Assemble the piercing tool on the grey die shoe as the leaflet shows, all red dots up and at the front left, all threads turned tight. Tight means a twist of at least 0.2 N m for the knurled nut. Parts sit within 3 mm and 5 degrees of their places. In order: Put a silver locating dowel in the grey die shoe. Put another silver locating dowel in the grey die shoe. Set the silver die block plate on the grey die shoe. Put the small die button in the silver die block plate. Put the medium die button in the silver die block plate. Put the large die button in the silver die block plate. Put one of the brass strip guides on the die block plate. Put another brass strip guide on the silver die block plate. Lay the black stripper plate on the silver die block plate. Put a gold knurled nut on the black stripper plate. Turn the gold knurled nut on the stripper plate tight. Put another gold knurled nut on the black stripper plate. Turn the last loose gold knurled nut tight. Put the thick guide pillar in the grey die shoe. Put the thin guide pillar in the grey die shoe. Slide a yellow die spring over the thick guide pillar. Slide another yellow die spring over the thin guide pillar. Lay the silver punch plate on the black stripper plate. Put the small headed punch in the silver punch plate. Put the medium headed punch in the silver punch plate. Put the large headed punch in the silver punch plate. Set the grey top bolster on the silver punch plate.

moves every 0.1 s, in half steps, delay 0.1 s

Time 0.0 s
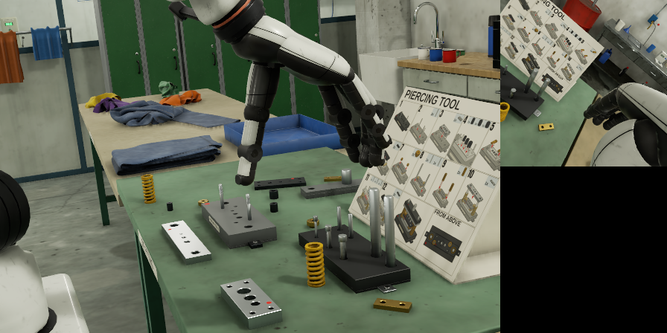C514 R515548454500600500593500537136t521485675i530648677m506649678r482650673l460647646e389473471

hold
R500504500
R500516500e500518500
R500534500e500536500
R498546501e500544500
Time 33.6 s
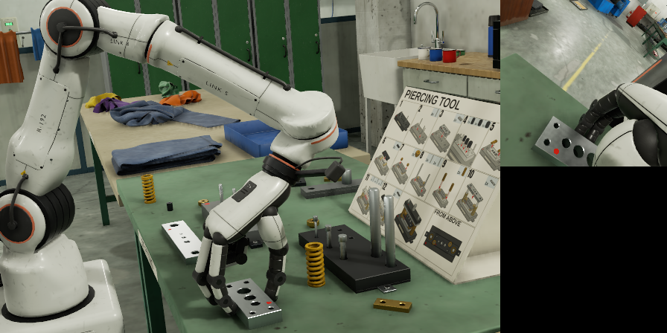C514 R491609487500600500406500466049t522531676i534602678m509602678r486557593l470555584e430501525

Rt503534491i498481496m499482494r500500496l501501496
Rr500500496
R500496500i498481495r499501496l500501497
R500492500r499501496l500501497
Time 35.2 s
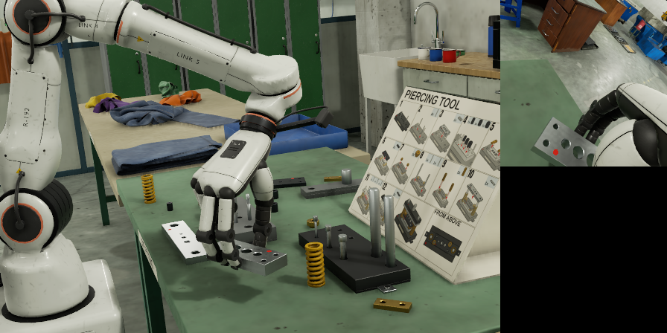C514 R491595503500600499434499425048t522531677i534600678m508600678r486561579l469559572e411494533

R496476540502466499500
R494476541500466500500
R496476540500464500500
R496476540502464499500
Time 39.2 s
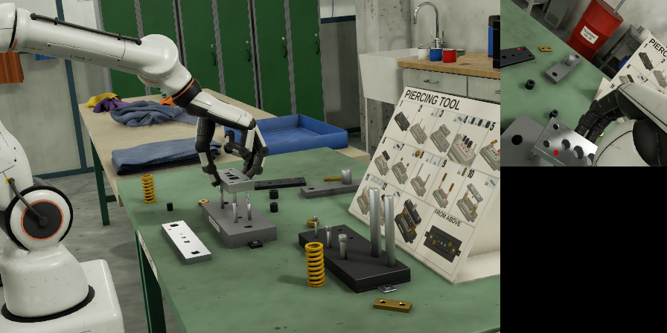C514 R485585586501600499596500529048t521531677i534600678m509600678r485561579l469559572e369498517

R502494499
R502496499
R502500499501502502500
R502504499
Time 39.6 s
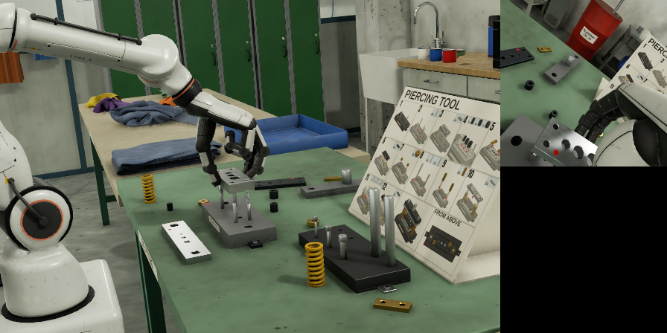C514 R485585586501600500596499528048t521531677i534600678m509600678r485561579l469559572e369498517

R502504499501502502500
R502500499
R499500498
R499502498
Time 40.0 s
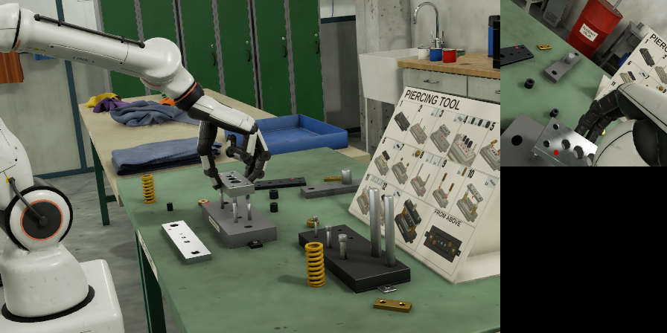C514 R485587586499600500596501527048t521531677i534600678m509600678r485561579l469559572e370498518

R499504498t504535490m499483494
R499506498
R500506500
R500504500
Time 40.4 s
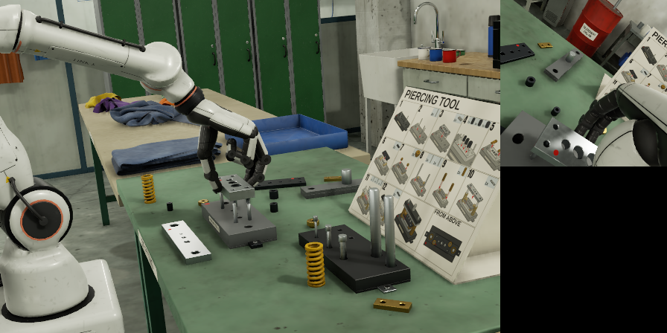C514 R485589586499600500596501527048t521531677i534600678m509600678r485561579l469559572e370498518

R499502498
R499504498
R500504500
R500500500
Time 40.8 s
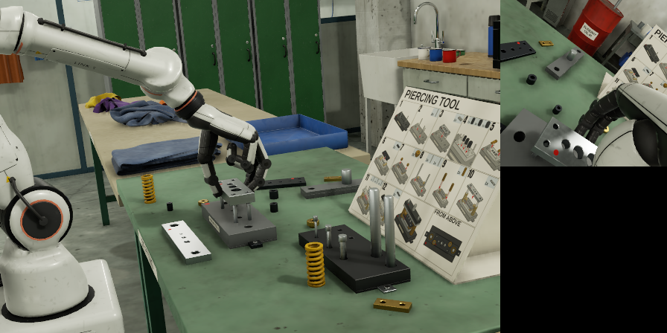C514 R485591586499600500596501527048t521531677i534600678m509600678r485561579l469559572e371497519

hold
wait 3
R501494497
R502494496
hold
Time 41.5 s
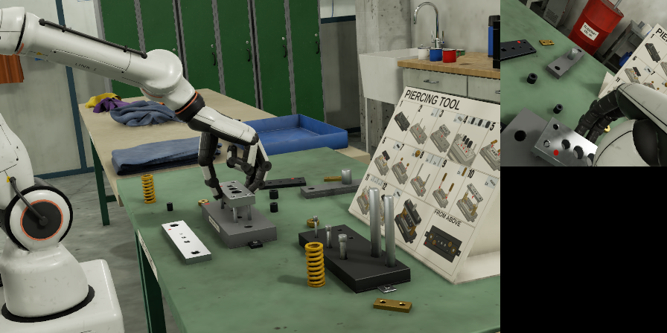C514 R485592586499600500596501527048t521531677i534600678m509600678r485561579l469559572e371497519

hold
R501504497499500498500
R499518498
R500528500
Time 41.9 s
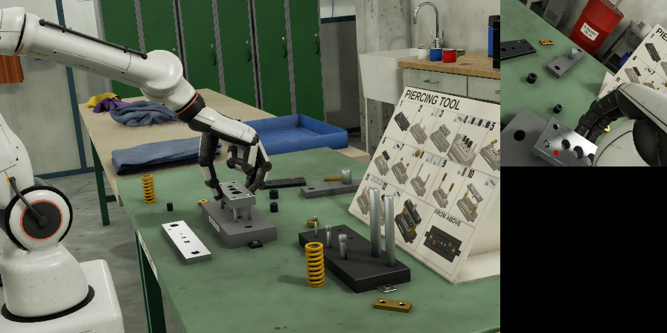C514 R485593585500600500596500527048t521531677i534600678m509600678r485561579l469559572e371497519

R502530499
R501524497
R499514498
R499504498
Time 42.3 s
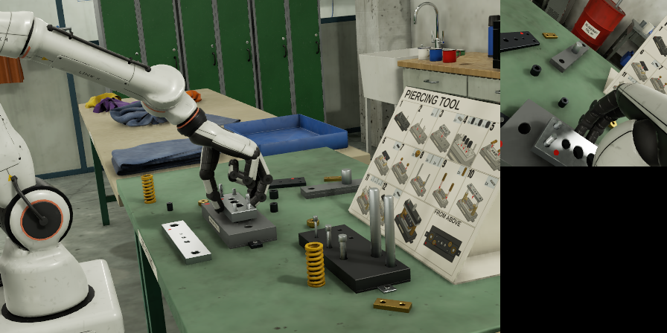C514 R485600586500600500596500527048t521531677i534600678m509600678r485561579l469559572e374496521

hold
Rt505535490
hold
R501500497t504527493i498486497m500487496
Rt501509498i499495499m500496499
R500498500t499500500i500501500m500501500
Rt500499500i500501500m500501500
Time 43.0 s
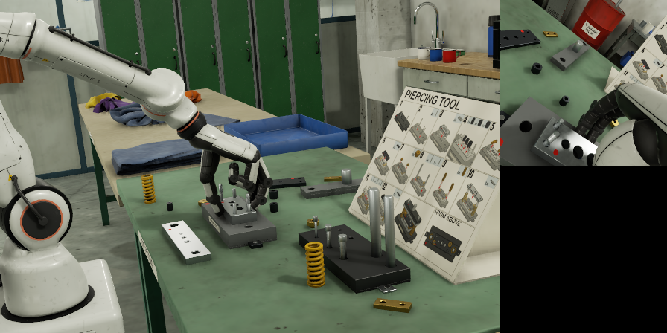C514 R485602586500600500596500527049t522530676i534600678m509600678r485561579l469559572e375496521

R499496498t500499500i500502500m500502500
R501496497t500499500i500502500m500502500
R501494497t500496500i500506500m500506500r500499502l500499502
R499484498t500490500i500510500m500510500
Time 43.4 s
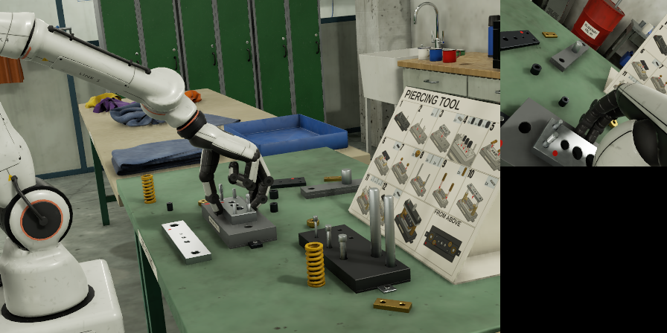C514 R486601585500600500596500527055t521527677i534603678m509603678r485561579l469559572e374496521

R499474498499500498500t500487500i500513500m500513500r500497508l501497507
R499472498t500491500i500510500r500498505l501498505
R500476500500500500500r500496506l502497505
R500486500r500497505l501499506
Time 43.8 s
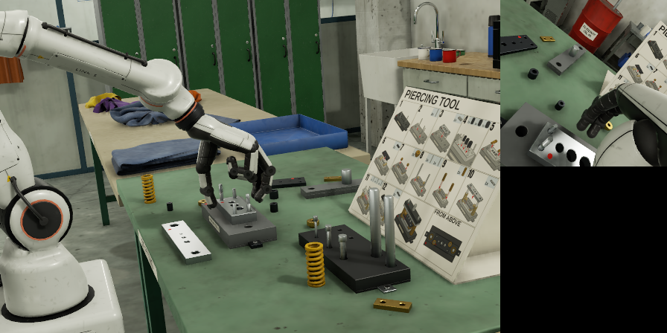C514 R485596585501600500596499527080t521515677i534617678m509617678r486558586l469556578e372497519

hold
Rt500501500r500500503
Rr500501502
hold
Rt500497501i498505501m499493497
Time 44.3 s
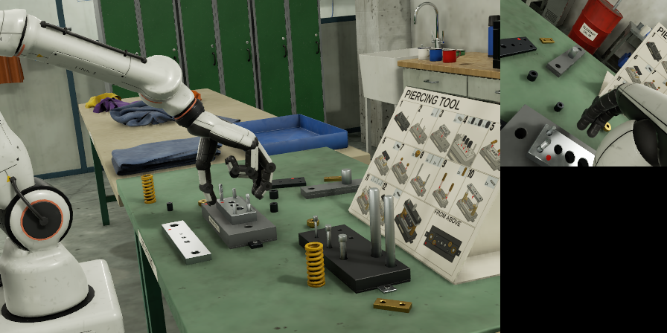C514 R485595585501600500596499527081t521515677i534617678m509617678r486556592l470555584e372497519

Rt500487501i495515501m498474484
R500498500t501477500i493520500m498455461r500501501
Rt501478499i492524497m500455444
Rt500482497i492516497m501474448
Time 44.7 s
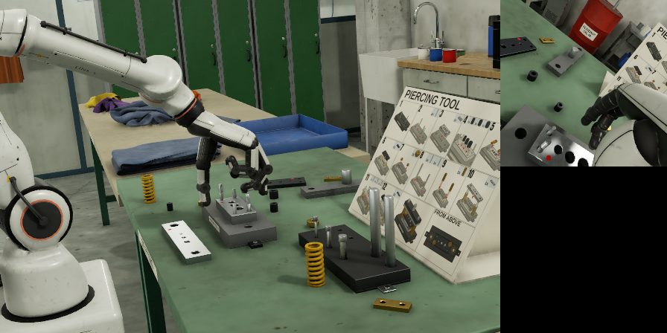C514 R485595586501600500596499527088t521497678i528636679m508578649r486557593l470555584e372497519

Rt500491498i497508498m501491474
Ri498501500m501499488
Ri499500500m500500495
hold
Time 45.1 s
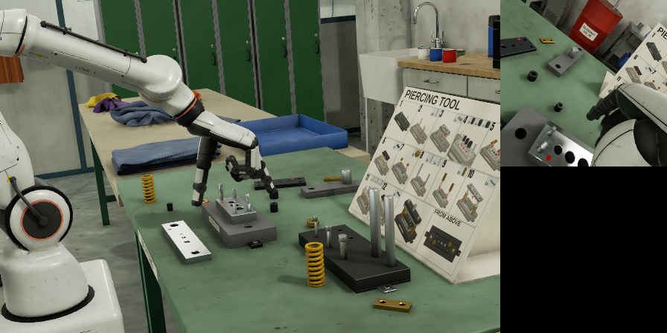C514 R485595586501600500596499527100t521484675i522648676m508562608r486557593l470555584e372497519

Rt500502501i499498501
R499496498t500507502i500493502
R499490498t500512501i500490501
R500486500t500513501i500487501
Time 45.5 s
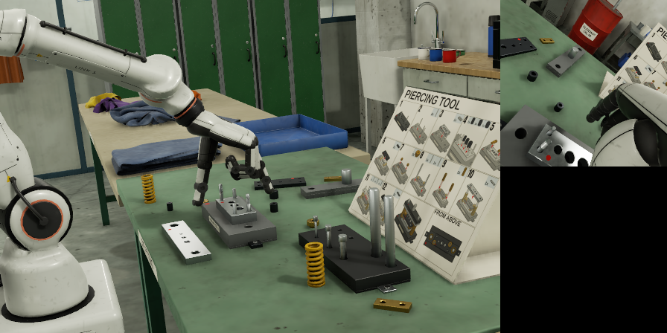C514 R485594585501600500596499527093t521488676i521643678m508562606r486557593l470555584e372497519

R499484503i500489500
R492482507i500489500
R487480510i500489500
R484482516t500502498i500489500
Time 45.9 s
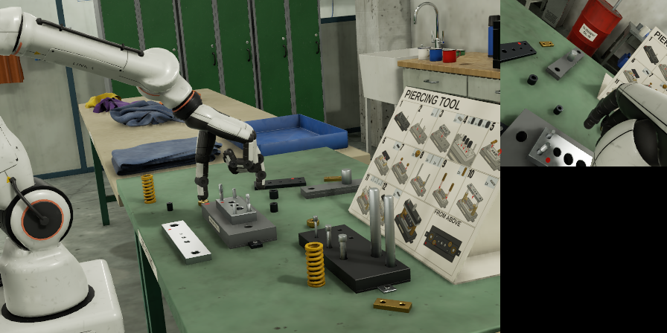C514 R484591587501600500596499527072t522501678i521627678m508562606r486557593l470555584e371498518

R478488522501502502500t500508499i500489500
R473492525t500510500i500489500
R470492527500502500500t500511500i500489500
R469492530t500511500i500488500
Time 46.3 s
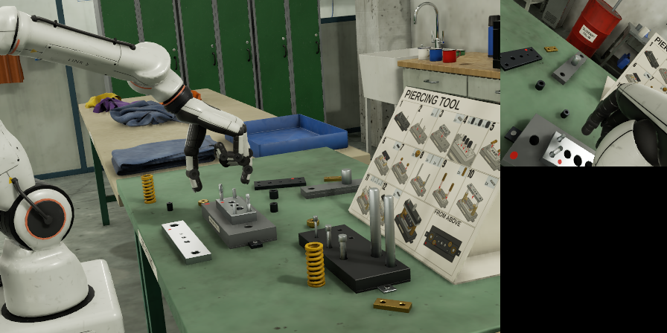C514 R479588592501600500597499526057t522509677i521612678m508562606r486557593l470555584e371498514

R469494530t500510500i500488500
R467494531501500502500t500510500i500494500
R467496531501502502500t500511500i500495500
R467498531t500511500
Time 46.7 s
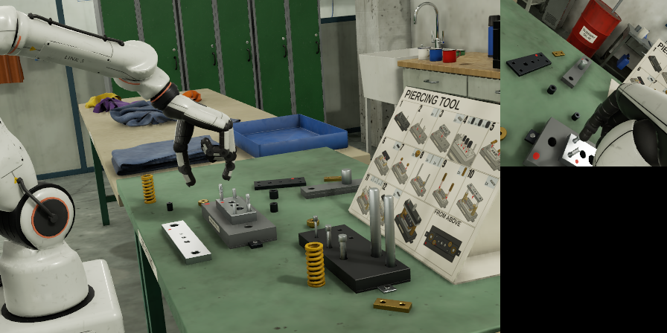C514 R472587599502600500597499525038t522522677i522601678m509561605r486557593l470555584e373499510

R468500533t500511500
R468500533501502502500t500506499i500491498m500500499r500500499
R469504530t500501500i500499500m500501500r500500501
R469506530t500502499i500498499
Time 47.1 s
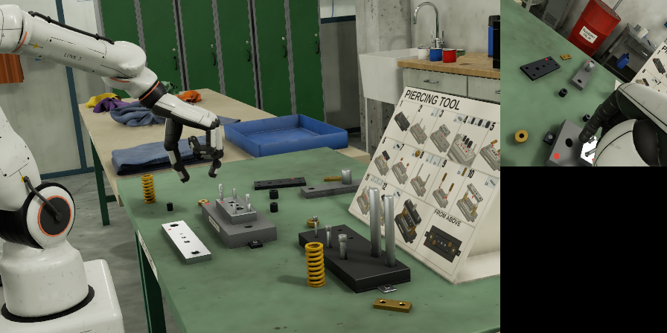C514 R465587606502600500597498523023t522534676i522595678m509561605r486557593l470555584e378498508

R469508530499500503500t501510498i501492498m500500498r500501498l500501498
R467510531502502503500t500501500i499500500m500500501r500501500l500500501
R468512528t500504500i500496500m500500499r500500498l501500499
R468514528t499496501i499507501m500500502r500500501l501500501
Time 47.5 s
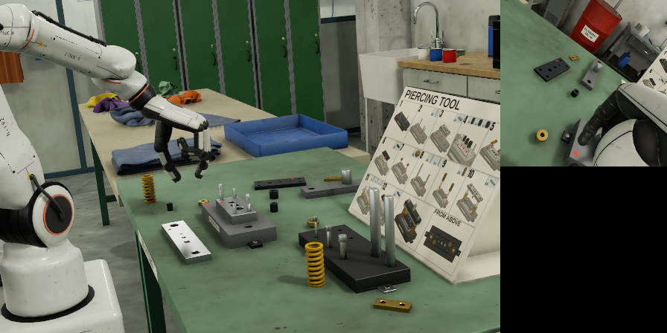C514 R457589613501600500598499522018t522538676i522593677m509562604r486558593l469555584e383497510

R469514530
R471516529499502503500l500500501
R471516529
R471516526
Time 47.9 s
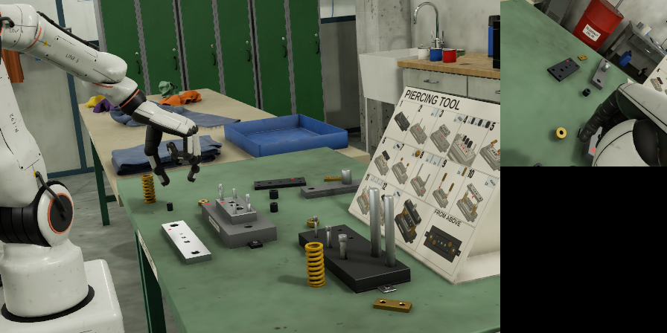C514 R451592620500600500598500520023t522535676i522598678m509562606r486558593l470556584e388495514

R474516523
R477518521501502502500
R482520517
R489520509
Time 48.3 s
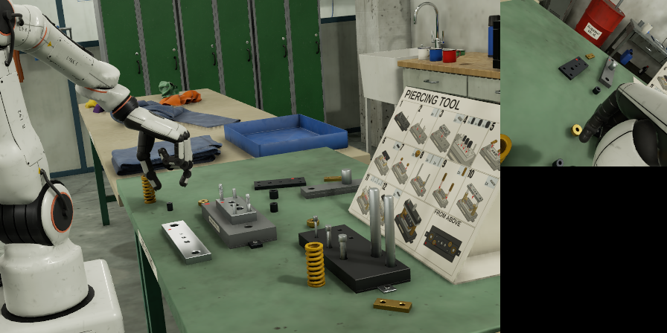C514 R445596625500600500598500519023t521535676i522598678m509562606r486558593l470555584e391494519

R493520504
R498518501
R500516500
R501510497
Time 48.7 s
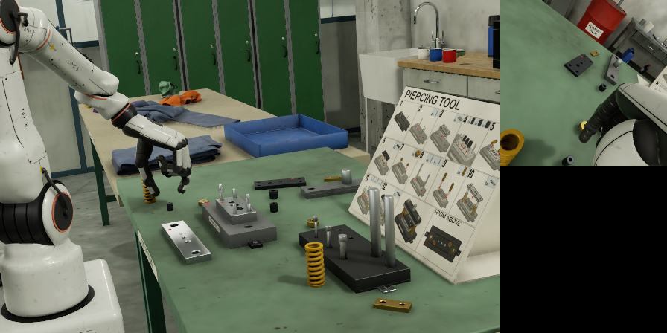C514 R444601627500600500598500520023t521535676i522598678m509562606r486558593l470555584e392494523

R501506497
hold
hold
R499500498
hold
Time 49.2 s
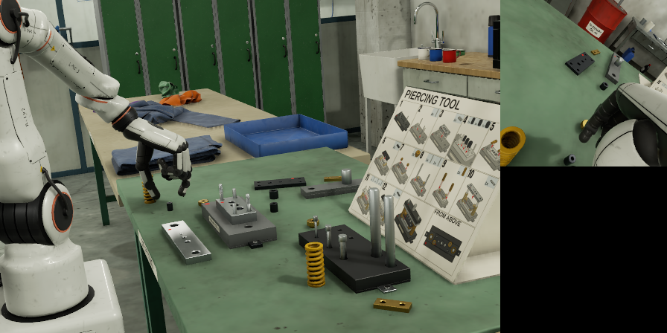C514 R444602627500600500598500519023t521535676i522598678m509562606r486558593l470555584e392494523

Rt500502500i500499500
R501508497t500505500i500497500
R501520497
R501526497i499497500
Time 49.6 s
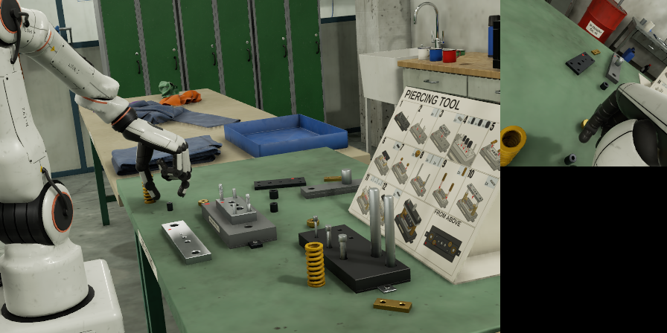C514 R444603627500600500598500520021t522537676i522597678m509562606r486558593l470555584e392493524

R501522497t499503500i499496500
R499514498t500503500
R499504498501500497500t500503500i500496500
Rt500503500i500495500
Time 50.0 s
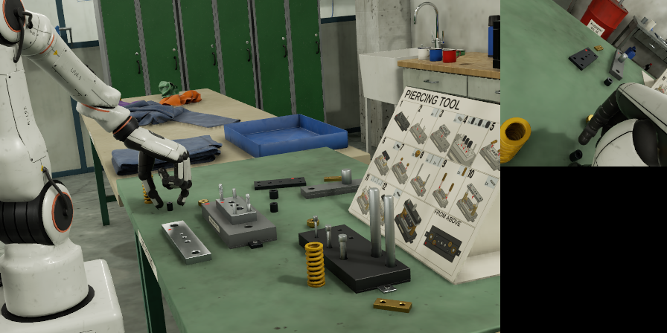C514 R444608627500600500598500520014t521542676i521594678m509561605r486558593l470555584e393493526

R501498497500500500500t500503500
Rt500503500i500495500
Rt500503500i501495500
Rt500503500i501495500
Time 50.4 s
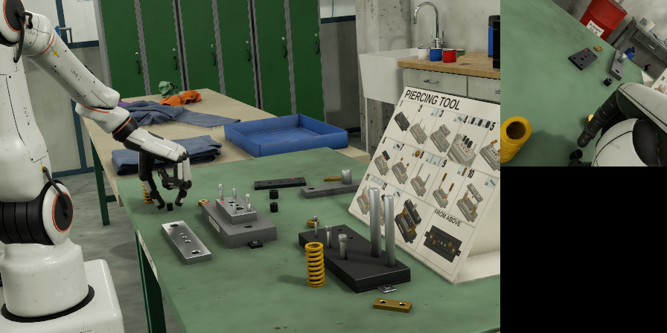C514 R444608626500600500598500519008t522545676i522589678m509561605r486558593l470555584e393493526

Rt500503500i501495500
Rt500503500i500495500
Rt500503500i500495500
Rt500499500i500499500
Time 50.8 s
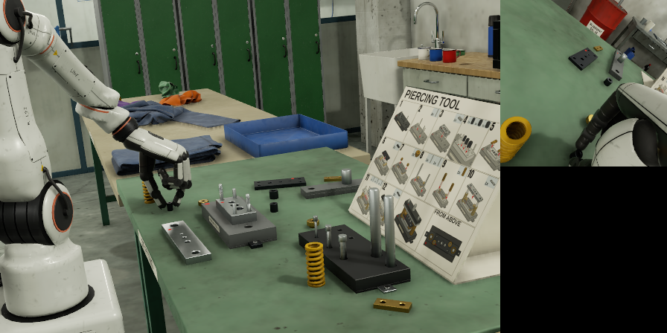C514 R444608626500600500598500519002t522549676i523583678m509562606r486558593l470555584e393493526

Rt500503499i501496498m500500499l500500499
Rt500507498i501493497m500500496r500500496l500501497
Rt501510497i501491497m500499495l501501496
Rm500500495r500500496l501501496
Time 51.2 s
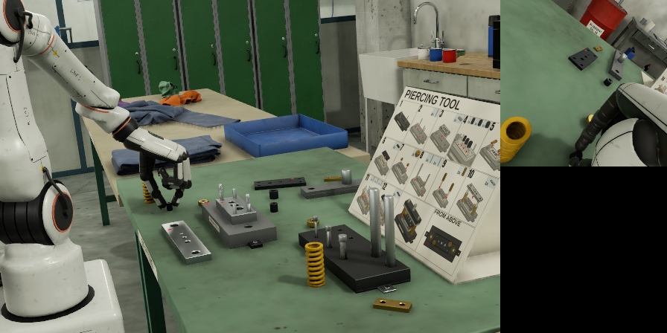C514 R444608626500600500598500519001t522549676i523580678m509562604r486558592l469556583e393493526

R502494499m500500495r500500496l501501497
R502482499m500500495r500500496l501501497
R506468494m500500496r500501496l500501497
R519454482m500500496r500501496l500501497
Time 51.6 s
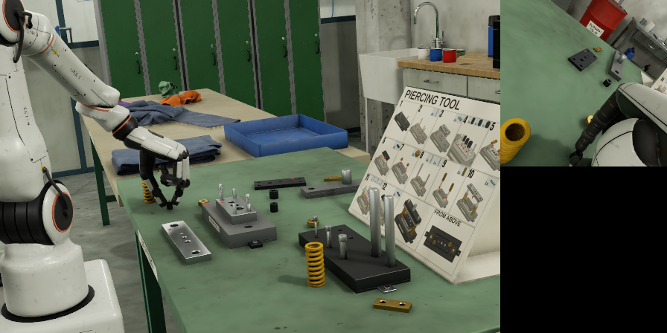C514 R444606627500600500598500519000t522550676i523580678m509562598r486558587l470557578e393493525

R536444467m500500496r499501496l500501497
R551438453m500500496r499501496l500501497
R562438447m500500496l500501497
R567442441m500501497r500502498
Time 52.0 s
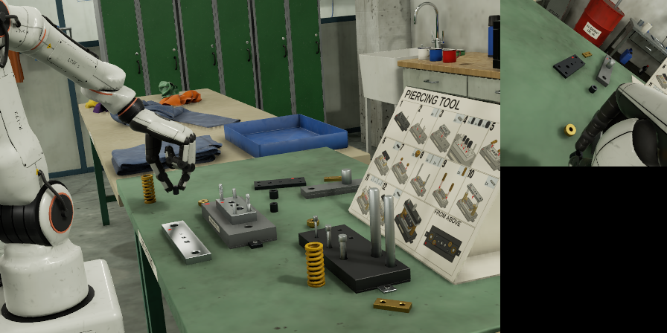C514 R451595620500600500598500520000t522550676i523580678m509562593r486559582l469559574e389495516

R569452440
R573462435m500502498r500502499
R577476433
R578492432
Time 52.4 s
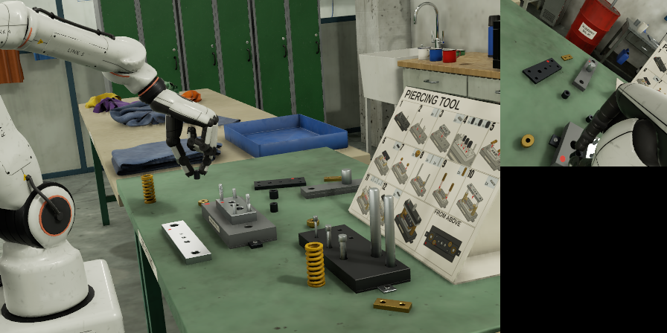C514 R466584607499600501598501520001t522550676i523580678m509564590r486560580l469559572e379497510

R574510437
R554532454
R533548469
R514546485
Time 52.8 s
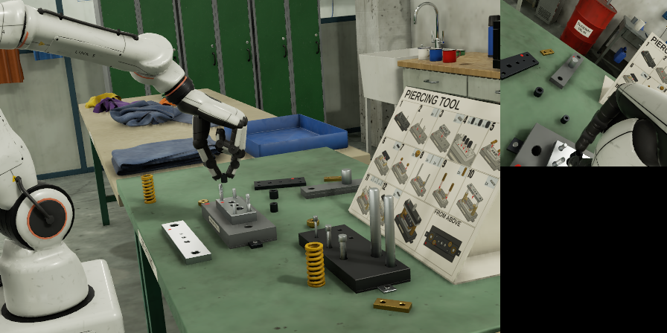C514 R481586594499600501598501520001t522550676i523580678m509565589r486561580l469559572e374497516

R504532495
R499516498
R499504498501500497500
hold
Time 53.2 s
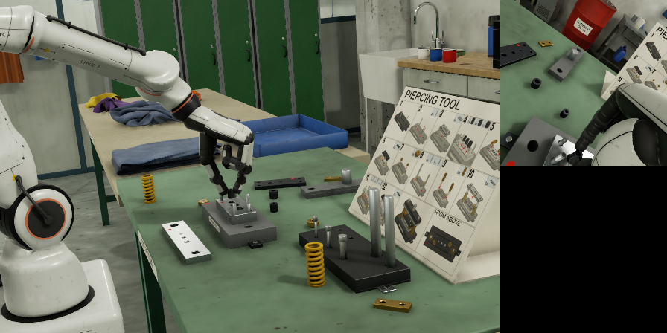C514 R483593592500600500598500520001t522550676i523580678m509565589r486561580l469559572e376496518

hold
R500502500499500498500
R500506500500502496500
R499508498500502496500
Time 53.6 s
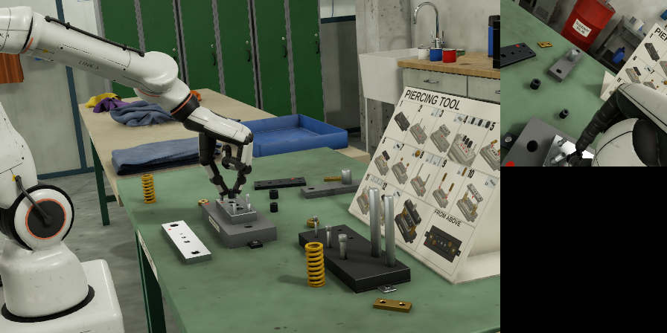C514 R483593592501600500598499520001t522550676i523580678m509565589r486561580l469559572e375496518

R499508498501500497500
R500506500
R500508500
R499508498
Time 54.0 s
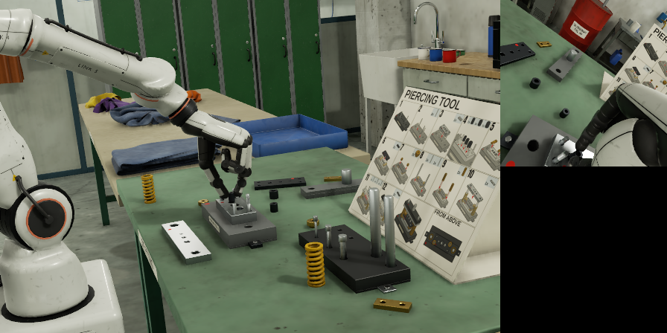C514 R483595592503600500598497519001t522550676i523580678m509565589r486561580l469559572e376496517

R499504498
hold
hold
Rt500506498i501494498
Rt500502500i500498500
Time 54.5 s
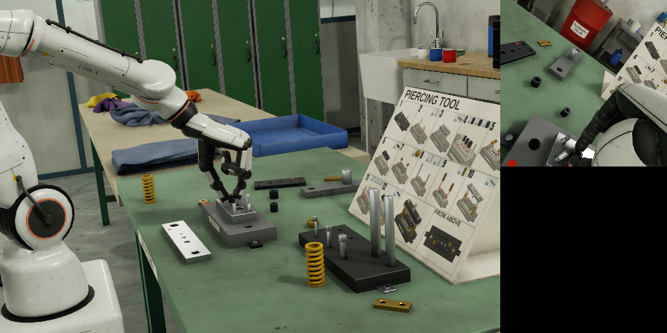C514 R483596592503600500598497519001t522550676i523580678m509565589r486561580l469559572e376496518

R500496500t500499500i500501500
Rt500499500i500501500
R499496498t500498500i500502500
R501494497t500498500i499503500
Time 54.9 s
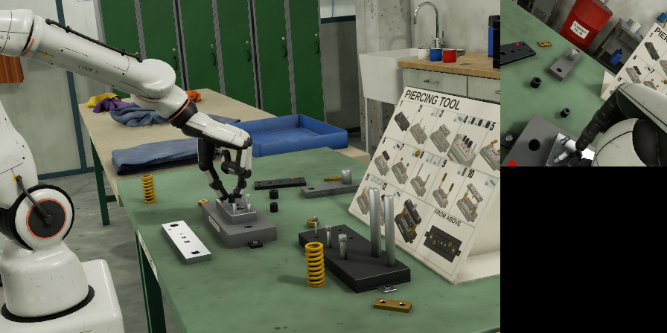C514 R483596592503600500598497519004t521548676i523582678m509565589r486561580l469559572e376496517

R502486499t501494500i499508500m500500503r500499502l500499502
R503474501t500488500i499513500m500497506l501497504
R508456505500504500500t500487500i499514500m500498511r500497508l501497508
R522446513500510500500t499492500m500499505r500498505l501499505
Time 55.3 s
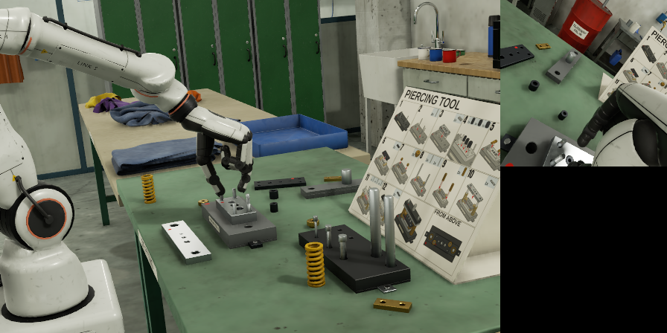C514 R484592592503600501598497519017t521539676i522592678m509563594r486560582l469557575e375497517

R549458531499520503500t500497500m500500503l500499503
R574484547500530504500m499500503r500500503l500500502
R582522551499534503500
R573554548499532503500m500500503r500500503l501500502
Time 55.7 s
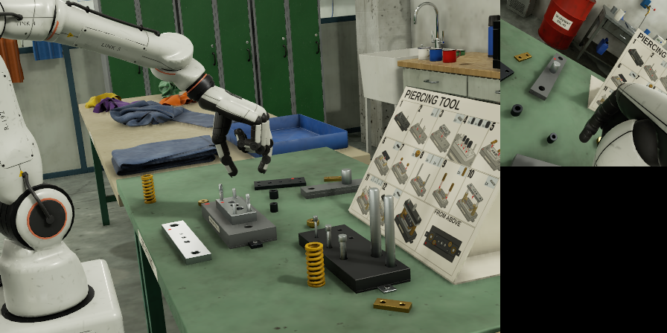C514 R496585600501600501600499501026t521534676i521599678m509562600r486558588l469556581e385494525

R554566536500522500500m500500503r500500503l501500502
R537564522501514497500m500500503r500500503l501500503
R517550509501508497500m500500503r500500503
R505536501m500500503r500499502
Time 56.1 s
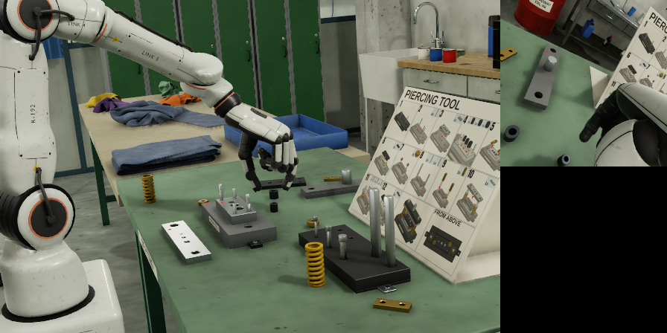C514 R506599607500600500599500485026t521534676i521600678m509562603r486558592l470556584e402494541

R499518498
hold
hold
hold
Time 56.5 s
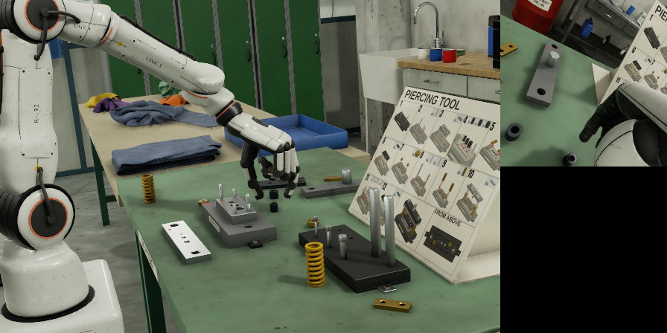C514 R507602607500600500599500485025t521534676i521600678m509561605r486557594l470556584e405494543

hold
R498510497t500504500i500495500
R498522497
R499526498503500501500i500494500
R499522498t500503501i500494500
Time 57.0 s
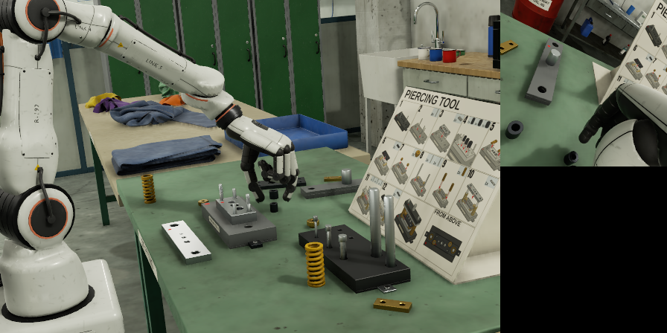C514 R506605607500600500599500485021t521537676i522596678m509561605r486557594l470556584e405494544

Ri500494500
Rt500504500i500494500
R499498498t500506500i500494500
Rt500506500i501494500
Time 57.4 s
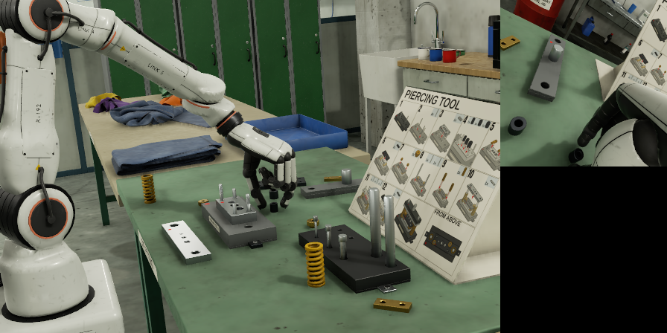C514 R506608607500600501599500485014t521540677i522590678m509561606r486557594l470556584e406494544

Rt500505500i501494500
Rt500506500i501494500
Rt499506500i500494500
Rt500503499i500496499
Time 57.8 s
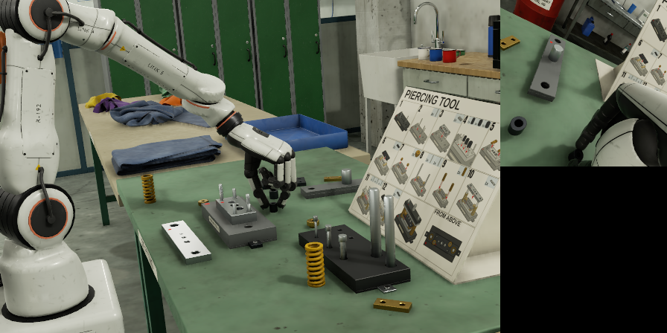C514 R506608607500600501599500485005t522546677i523583679m509562606r486557594l470556584e406494544

Rt501506497i501493497m500500497r500501498l500500498
Rt501510497i502490496m500499495r500500496l500500496
Rt501511497r500500496l501500496
Rt501511497i501490497m500500495r500500496l501501496
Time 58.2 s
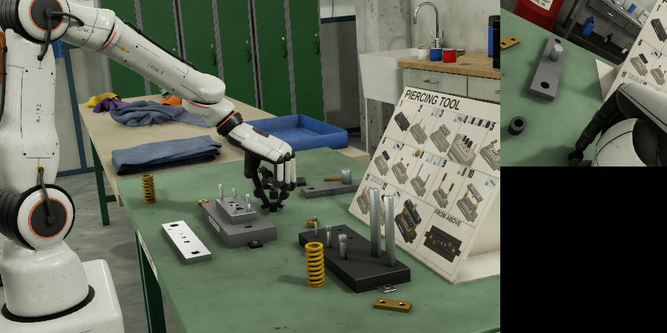C514 R506608607500600501599500485003t521547677i523581678m509561603r486557592l470556582e406494544

Rm500500495r500500496l501501497
R499494498r500500496l501501497
R498480497m500500496r499501496l500501497
R495464491m500500496r499501496l500501497
